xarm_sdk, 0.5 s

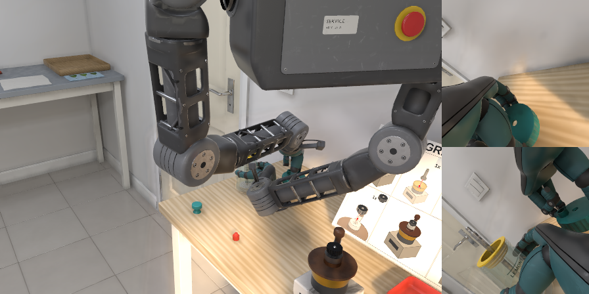R 447 7 69, 89 39 -24, 40 -92 1, 59, tips 15 10 124, 21 83 125, 4 84 125, -13 85 122. L 370 -113 71, 0 -1 -100, -89 45 -1, 62, tips 15 -6 124, 24 -83 125, 6 -83 125, -10 -42 56. Base. Camera -594 312 635, 89 -19 -41, -20 -98 1
right.set_servo_cartesian([447.3, 6.8, 69.0, 177.8, -76.2, 25.9])
right.set_gripper_position(519)
right.move_thumb(15.1, 9.7, 124.4)
right.move_index(20.6, 82.6, 125.2)
right.move_middle(4.0, 83.9, 125.3)
right.move_ring(-13.0, 84.6, 121.8)
left.set_servo_cartesian([369.7, -113.3, 70.7, -179.6, -0.3, -117.1])
left.set_gripper_position(553)
left.move_thumb(14.7, -5.5, 124.4)
left.move_index(23.6, -82.8, 125.4)
left.move_middle(5.9, -83.1, 125.4)
left.move_ring(-9.9, -42.4, 56.3)
base.move(0.0, 0.0, 0.0)

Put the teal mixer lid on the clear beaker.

right.set_servo_cartesian([447.2, 6.7, 68.8, 178.1, -76.1, 25.5])
right.set_gripper_position(386)
right.move_thumb(16.3, 28.3, 122.5)
right.move_index(21.0, 71.9, 124.3)
right.move_middle(4.2, 78.5, 124.5)
right.move_ring(-12.5, 81.9, 121.7)
left.set_servo_cartesian([394.4, -74.8, 174.4, -179.9, -0.1, -86.2])
left.set_gripper_position(422)
left.move_thumb(15.8, -20.5, 124.6)
left.move_index(22.7, -75.7, 124.8)
left.move_middle(6.0, -76.1, 124.4)
left.move_ring(-9.8, -41.6, 56.9)
base.move(-0.1, 0.0, 0.0)
